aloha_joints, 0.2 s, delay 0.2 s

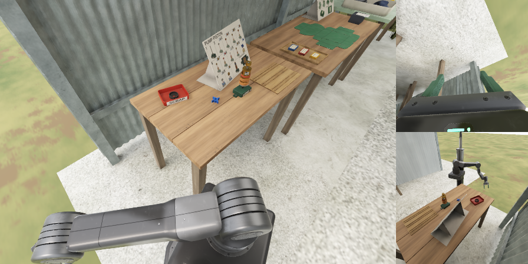R joints -123 103 38 -48 50 126, -157 644 573, 48 31 -82, -54 84 0, 88. Torso joints 508. Base. Head 26 51. Camera -106 37 1543, 57 27 -78, 44 -90 0
[-2.150, 1.801, 0.658, -0.837, 0.879, 2.195, 0.80, 0.508, 0.000, 0.000, 0.000, 0.455, 0.891]

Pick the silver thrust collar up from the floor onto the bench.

[-2.149, 1.800, 0.660, -0.838, 0.878, 2.196, 0.80, 0.508, -0.064, 0.059, -0.076, 0.455, 0.891]
